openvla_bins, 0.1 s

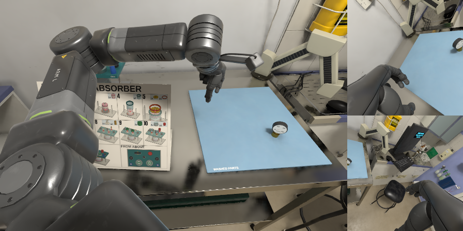R 538 89 11, 0 70 71, 66 -53 53, 96, tips 15 -12 123, 21 106 124, 4 106 125, -13 107 122, -28 104 102. L 120 -70 521, -1 70 72, -47 63 -62, 42, tips 15 -19 124, 24 -75 125, 6 -76 125, -10 -40 66, -21 -39 59. Base. Head 41 45. Camera 553, 0 -71 -71

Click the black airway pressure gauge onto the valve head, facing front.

128 129 127 128 128 128 255 128 128 128 128 128 128 128 128 128 128 128 128 128 128 128 128 129 127 128 128 128 111 128 128 128 128 128 128 128 128 128 128 128 128 128 128 128 130 129 128 128 128
